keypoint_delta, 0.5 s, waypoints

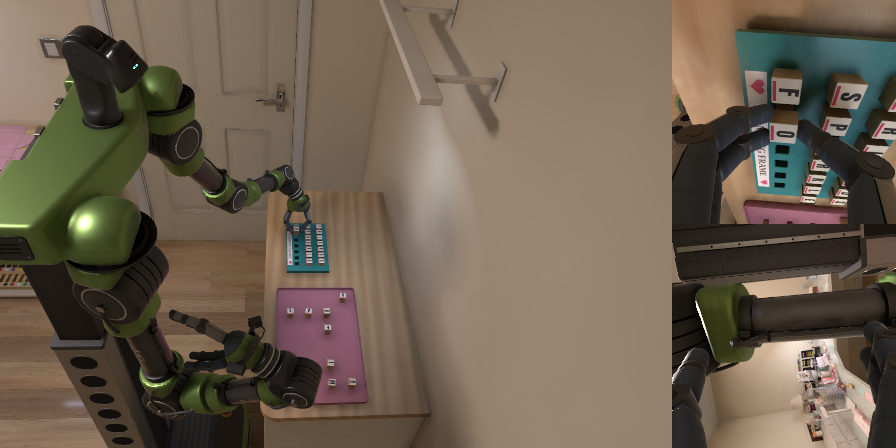R -209 829 518, -97 11 22, 10 99 -3, 126, tips 0 -75 146, 12 74 147, -12 74 147. L -27 1362 1381, -2 97 -24, 100 3 4, 17, tips 0 17 144, 12 -17 146, -12 -17 146. Base. Camera 1410, 7 69 72, 100 -10 0

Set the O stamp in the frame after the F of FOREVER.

L500511500486500499516501500t500489496i500509497m500509496 B500500500
